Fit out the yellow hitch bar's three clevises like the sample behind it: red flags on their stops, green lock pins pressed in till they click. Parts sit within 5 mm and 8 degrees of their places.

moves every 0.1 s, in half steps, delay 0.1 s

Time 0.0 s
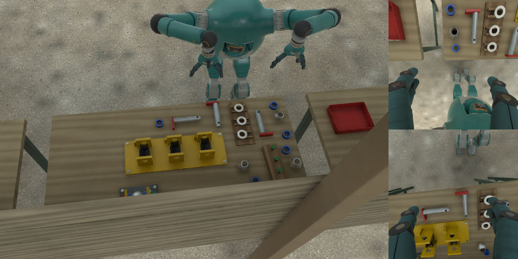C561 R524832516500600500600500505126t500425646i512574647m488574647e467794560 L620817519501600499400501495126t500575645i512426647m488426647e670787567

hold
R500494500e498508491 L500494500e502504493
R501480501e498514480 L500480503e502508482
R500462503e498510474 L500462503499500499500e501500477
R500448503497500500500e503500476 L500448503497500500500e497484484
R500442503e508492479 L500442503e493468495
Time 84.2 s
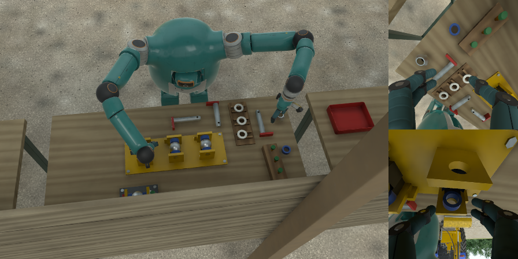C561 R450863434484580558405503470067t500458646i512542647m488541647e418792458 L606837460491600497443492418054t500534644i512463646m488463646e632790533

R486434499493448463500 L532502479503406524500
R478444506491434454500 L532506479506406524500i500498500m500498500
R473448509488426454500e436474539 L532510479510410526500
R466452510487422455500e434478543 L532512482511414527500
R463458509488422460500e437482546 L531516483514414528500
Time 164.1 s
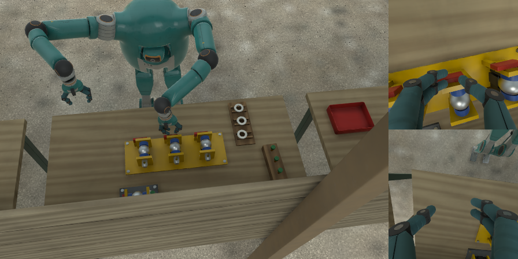C561 R374838480500600500595500530066t500458646i512541647m488541647e329789539 L481864453514599502598486488019t500519645i512482646m488482647e523797507

L500506500
hold
L501504499500500500500
hold
Lm500498501
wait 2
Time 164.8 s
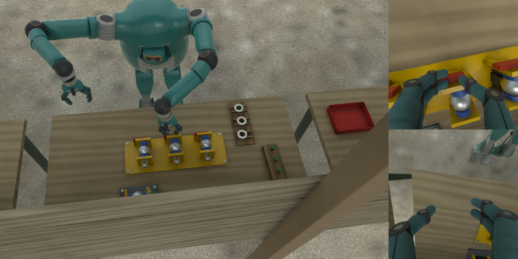C561 R374838480500600500595500530066t500458646i512541647m488541647e329789539 L481865453514599501598486488019t500519645i512482646m488483646e523798507

Lm500497501
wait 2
L500494503t500507500i500494500m500490501
L501482507500498500500t500515500i500485500m500479501
L509464513497494503500t500521500i500479500m500474500
L523452522494486508500m500484500
L553456535488468519500i500490500m500494499
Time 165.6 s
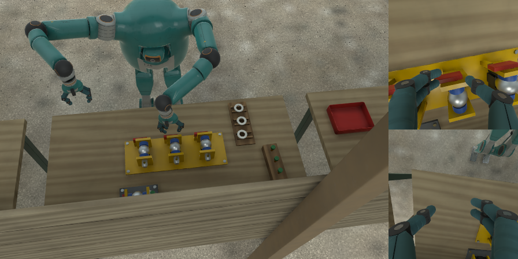C561 R374838480500600500595500530066t500458646i512541647m488541647e329789539 L482859455512599500599488491053t500535646i512467646m488462647e525795508

L584466545483450532500
L601476552483442537500m500501500
L601484555485442540500e655490603
L603492558489440545500e644502621
L609498558493438549500e632518637
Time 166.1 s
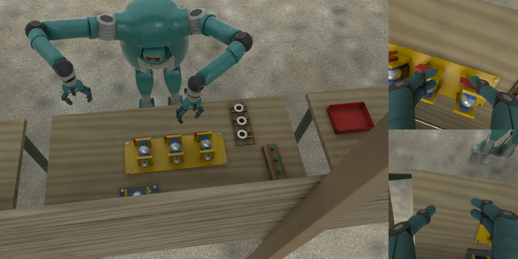C561 R374838480500600500595500530066t500458646i512541647m488541647e329789539 L504852467485598484591520536063t500541645i512460646m488460647e562788526

L612500558499438552500e611524647
L615504558503440554500e590522656
L609508555506444554500
L605508553509450554500
L603516555514452557500
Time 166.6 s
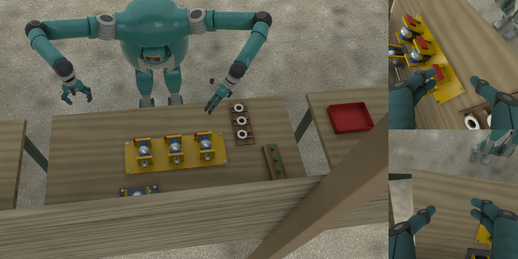C561 R374838480500600500595500530066t500458646i512541647m488541647e329788539 L533853482453582467540553575063t500541645i512460646m488460647e589793565

L606520555517454560500
L605524553520458560500
L599526550522462561500
L598536549525466564500
L595546549525470566500
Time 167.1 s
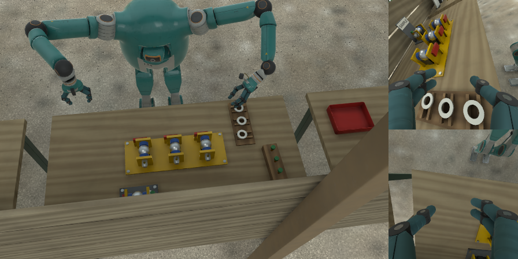C561 R374838480500600500595500530066t500458646i512541647m488541647e329788539 L560859496429555456479542588063t500541645i512460646m488460647e592794589

L579550539523476558500
L557548527518482543500
L529538514511490525500
L511526506505496512500
L501514501
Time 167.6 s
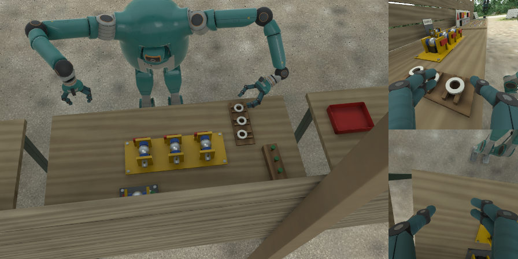C561 R374838480500600500595500530066t500458646i512541647m488541647e329788539 L575870504419532451453514587063t500541645i512460646m488460647e594801582

hold
hold
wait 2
L496506496499508499500t500498500i500501500m500501500
L491516490497518500500t500495500i500504500m500504500e496516460
L484528482496530498500t500499500i500501500m500501500e496532433
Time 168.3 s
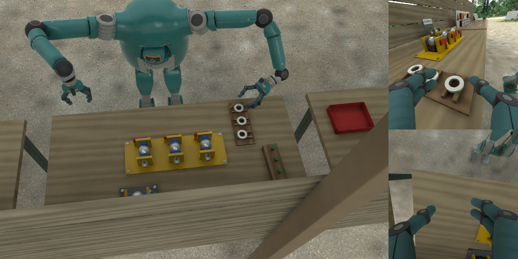C561 R374838480500600500595500530066t500458646i512541647m488541647e329788539 L575871504418532452454514588063t500540645i512460646m488460647e594803579

L480532478494536500500t500495500i500504500m500504500e491546422
L481534482496530498500t500501500i500501500m500501500e491544433
L485528489497518500500e491530457
L490518495t500502500
L493512498500502500500
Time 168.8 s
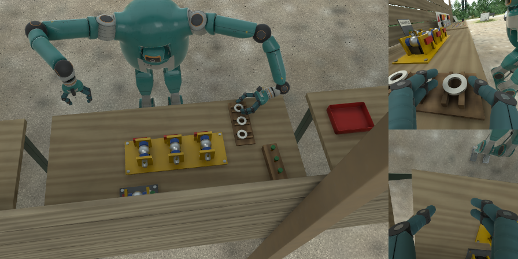C561 R374838480500600500595500530066t500458646i512541647m488541647e329789539 L570879500409531473477518596057t500538645i512463646m488463647e592812563

L496506498
hold
hold
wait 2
Lt500495500i500505500m500505500
L500502500499500499500
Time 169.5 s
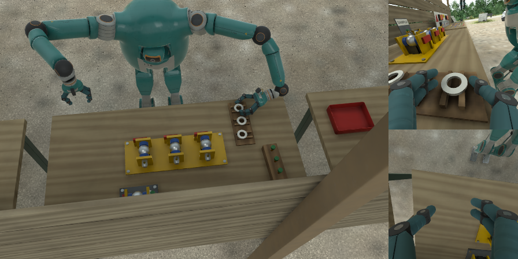C561 R374838480500600500595500530066t500458646i512541647m488541647e329789539 L569881500409531474478518596058t500538645i512463646m488463647e592813562

Lt500495500i500505500m500505500
Lt500495500i500505500m500505500
Lt500499500i500501500m500501500
Lt500495499i500503499m500504499
Lt500494499i500503499m500505499
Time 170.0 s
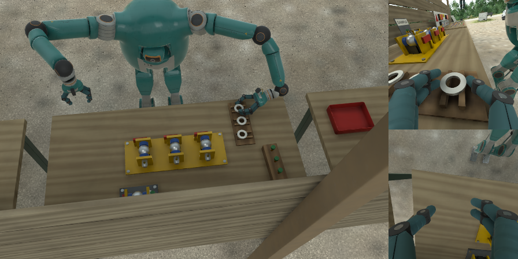C561 R374838480500600500595500530066t500458646i512541647m488541647e329789539 L569881500409531473478519596046t500532646i512470647m488469647e592813562

Li500504500
Li500503500m500506499
Lt500495499
L500498500i500502500m500507499
L500494500
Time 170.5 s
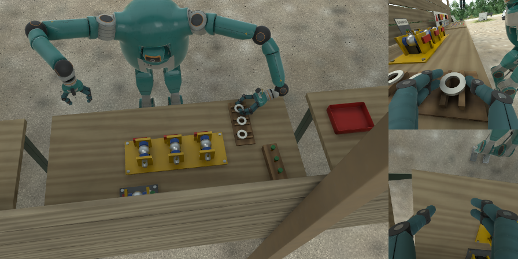C561 R374838480500600500595500530066t500458646i512541647m488541647e329789539 L570881500409531473478519596042t500530645i512473646m488469647e592813562

L500486500
L500468500
L500448500
L500430500
L500422500
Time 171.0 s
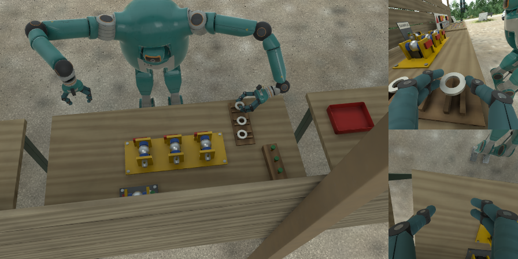C561 R374838480500600500595500530066t500458646i512541647m488541647e329789539 L570870500409531473478519596041t500530645i512475646m488469647e592807567

L500432500
L500452500
L500476500
hold
L501500499
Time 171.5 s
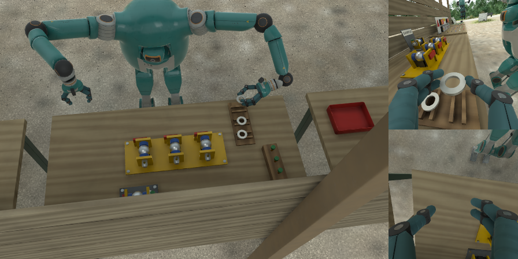C561 R374838480500600500595500530066t500458646i512541647m488541647e329789539 L570860500409532473478519596041t500530645i512475646m488469647e593802572

hold
L500500500 B501500500
B507502500
B519505500
B533508500
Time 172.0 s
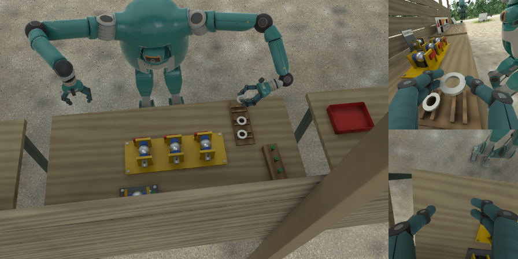C561 R374838479501600500595500530066t500458646i512541647m488541647e329789538 L570859499409531473478519596041t500530645i512475646m488469647e593802571

R505504490501500501500 B545510500
B553512500
R500500497 B558514501
B561514501
B560514500
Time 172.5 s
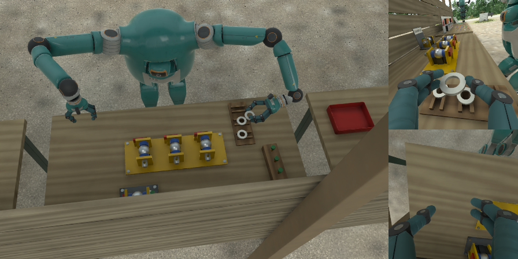C561 R384838452500600500595500530066t500458646i512541647m488541647e337789514 L580859473409531473478519596041t500530645i512475646m488469647e601802548

B556513500
B548511500
B538509500
B526506500
B513503500
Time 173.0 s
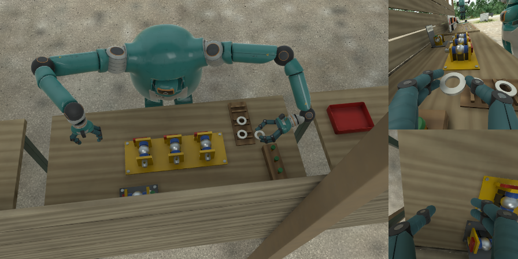C561 R393838427500600500595500530066t500458646i512541647m488541647e347789487 L589860447409531473478518596041t500530645i512475646m488469647e611802521

hold
hold
hold
hold
hold
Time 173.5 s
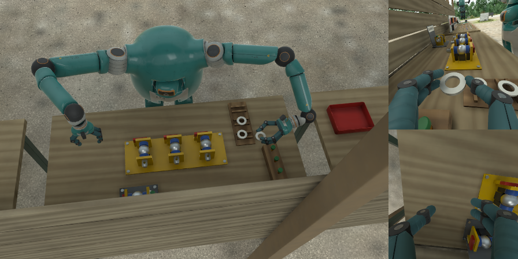C561 R393838426500600500595500530066t500458646i512541647m488541647e348789484 L589859446409531473478519596041t500530645i512475646m488469647e612802518

hold
R499500501
hold
hold
L493494495488506492500
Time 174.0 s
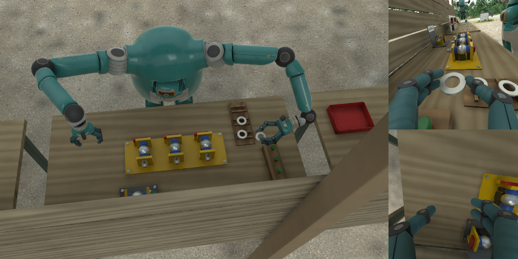C561 R393838425500600500595500530066t500458646i512541647m488541647e348789484 L589859446409531473478519596041t500530645i512475646m488469647e612802518

L485488492473516482500
L475480487455528471500
L467476481440538463500
L461474478433544461500
L459478478433548461500
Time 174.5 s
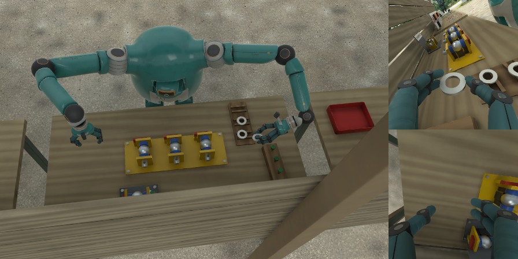C561 R393838425500600500595500530066t500458646i512541647m488541647e348789484 L583855443412543480508555583041t500530645i512475646m488469647e612800519

L457482477434552463500
L456484475435556464500
L456488475437558466500
L454490476439560469500
L456492475443564470500e489492464
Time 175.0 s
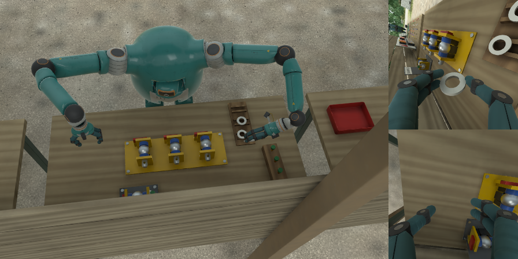C561 R393838425500600500595500530066t500458646i512541647m488541647e348789484 L572852437422562490559578522041t500530645i512475646m488469647e611797516

L453492475445568472500e487490458
L453494475446572473500e484490455
L454496476449574476500
L454498476453576478500
L453498475454576479500
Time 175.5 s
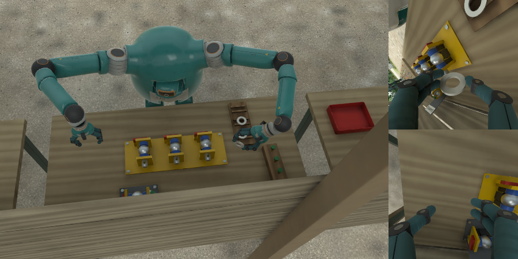C561 R393838425500600500595500530066t500458646i512541647m488541647e348789484 L560850430437578501564553444041t500530645i512475646m488469647e607796505

L456500475460576482500
L457500477465576485500
L457502477467580487500
L454504476468582488500
L454506476469586490500e458498441
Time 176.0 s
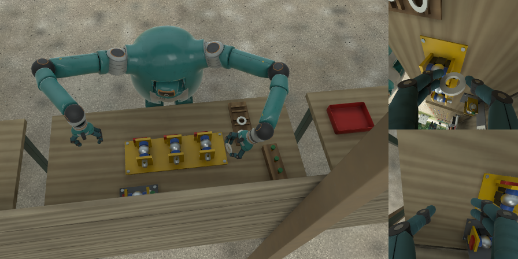C561 R393838425500600500595500530066t500458646i512541647m488541647e348789484 L549851424455588512510518402041t500530645i512475646m488469647e600796490

L454506476474588492500e452496441
L454508476478590493500
L454514476482590495500
L456512475485590498500
L456516478489592499500
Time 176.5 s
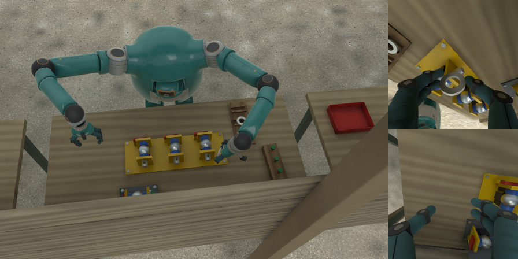C561 R393838425500600500595500530066t500458646i512541647m488541647e348789484 L537853418475594522434500424041t500530645i512475646m488469647e587797474

L457522479492592500500
L460524480496590501500
L465532483500580503500
L474540486500564503500e449518470
L485548492500538503500e471518483
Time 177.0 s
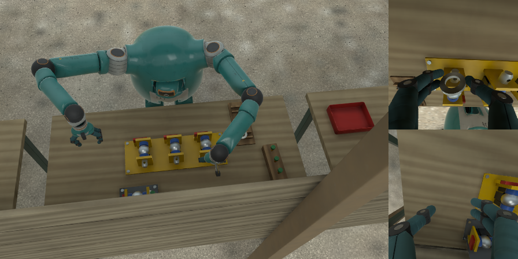C561 R393838425500600500595500530066t500458646i512541647m488541647e348789484 L527860413495595531400497493041t500530645i512475646m488469647e570803460

L494552497499516501500
L501548501500504500500
L500530500
L499516501
hold
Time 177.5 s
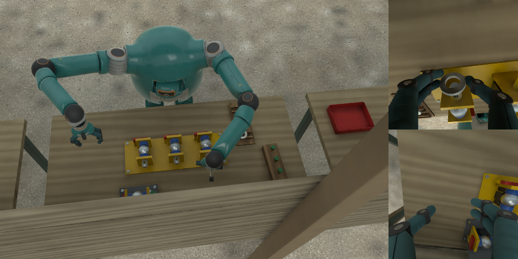C561 R393838425500600500595500530066t500458646i512541647m488541647e348789484 L526871412499595531400497506041t500530645i512475646m488469647e566808458

hold
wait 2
L498500504500502500500
L498500510
L498502515500502500500
L496502520500502500500
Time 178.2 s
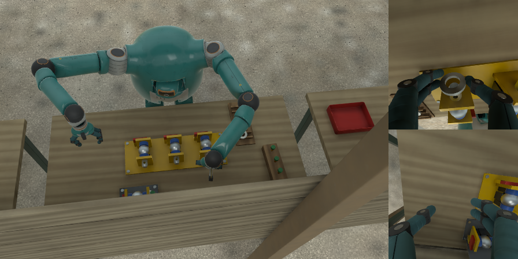C561 R393838425500600500595500530066t500458646i512541647m488541647e348789484 L526871413499595531400497507041t500530645i512475646m488469647e567808458

L496502520
L498500521
L499500520
L498500518
L498500518
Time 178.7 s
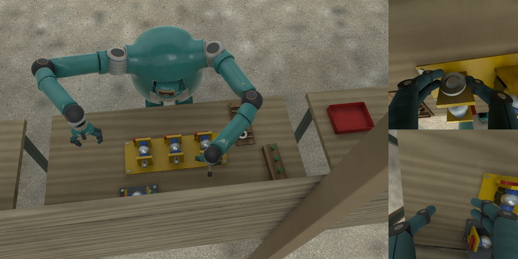C561 R393838425500600500595500530066t500458646i512541647m488541647e348789484 L525872419499595531400497508041t500530645i512475646m488469647e571807460

L498500518
L498500515
L498500510
hold
L500500503
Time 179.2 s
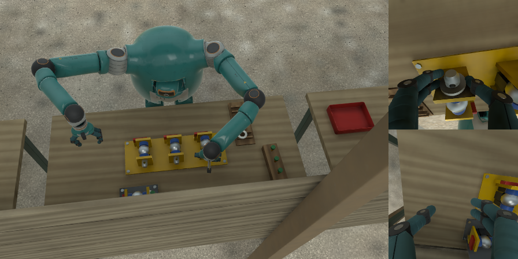C561 R393838425500600500595500530066t500458646i512541647m488541647e348789484 L524872422499595530400497507041t500530645i512475646m488469647e573807462

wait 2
L500500503500502500500t500498500m500504499
Lt500501500m500501500
Lt500502500i500498500m500498500
L501500501t500503500i500497500m500497500
L502500496t500505500i500495500m500496500
L502500490501498499500t500507500i500492500m500496500
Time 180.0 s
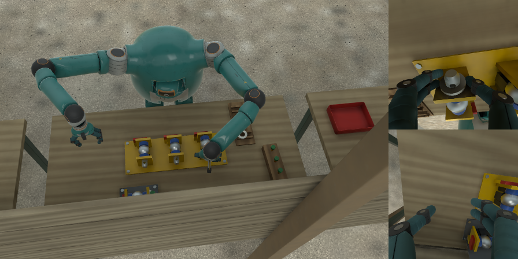C561 R393838425500600500595500530066t500458646i512541647m488541647e348789484 L525872422499595530400497508045t500532645i512473646m488467647e573807462

L505500485t500505500i500492500m500498500
L505500482500498500500
hold
L500500497
Li500499501
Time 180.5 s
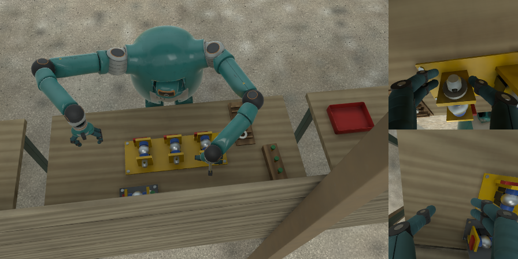C561 R393838425500600500595500530066t500458646i512541647m488541647e348789484 L525872419499595531400497506056t500537645i512465646m488464647e571807461

hold
Lt500496501i500504501m500505500
Lt500488500i500512500m500512500
Lt500488500
Lt500494499i500505499m500505499
Lt500498500i500503500m500503500
Lt500495499i500504499m500505499
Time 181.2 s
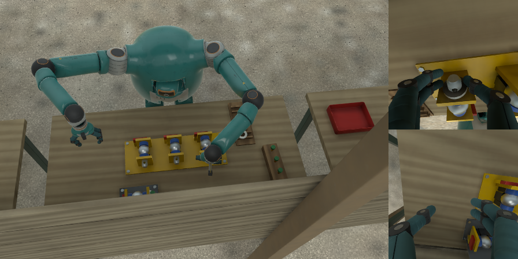C561 R393838425500600500595500530066t500458646i512541647m488541647e348789484 L525872419499595531400497506035t500527645i512474646m488474647e571807461

Lt500487497i500510498m500510498
Lt500497499i500503499m500503499
Lt500503501i500498501m500498501
Lm500495501
L501500501i500497501
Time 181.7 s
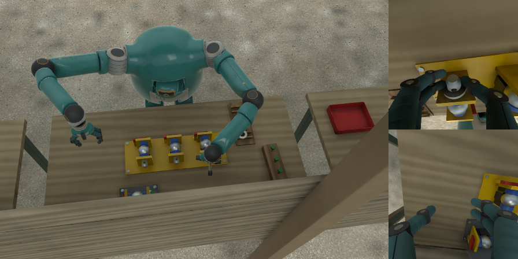C561 R393838425500600500595500530066t500458646i512541647m488541647e348789484 L525872419499595531400497506028t500524645i512478646m488478646e571807461

L498500504m500498500
L498500507
L498500510
L498500513
hold
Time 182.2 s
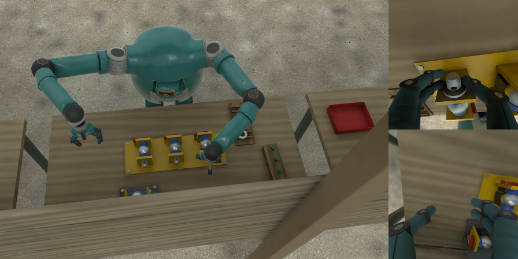C561 R393838425500600500595500530066t500458646i512541647m488541647e348789484 L525872421499595531400497506032t500525645i512476647m488476646e572807461

L501500499m500501500
L502500493
L500500492
L500500494
hold
